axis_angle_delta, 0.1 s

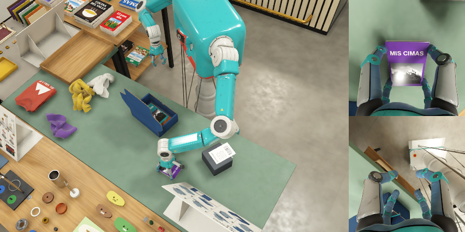R 255 -154 136, 3 6 -100, -65 76 3, 53, tips 0 -33 123, 34 0 123, 0 33 123, -33 0 123. L 409 480 14, 0 0 -100, 14 99 0, 103, tips 0 59 125, 57 0 126, 0 -58 126, -58 0 126. Base. Camera 492 1189 1501, -12 -56 -82, -94 32 -8

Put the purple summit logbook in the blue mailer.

right position: 0.0 0.0 0.0; gripper: 5.3; thumb: 0.0 0.0 0.0; index: 0.1 0.0 0.0; middle: 0.0 0.0 0.0; ring: 0.0 0.0 0.0
left position: 0.0 0.0 0.4; rotation: 0.06 -1.00 0.01 0.1; gripper: 8.9; thumb: 0.0 -2.4 0.0; index: -3.7 0.0 -0.4; middle: 0.0 3.8 -0.3; ring: 3.8 0.0 -0.4
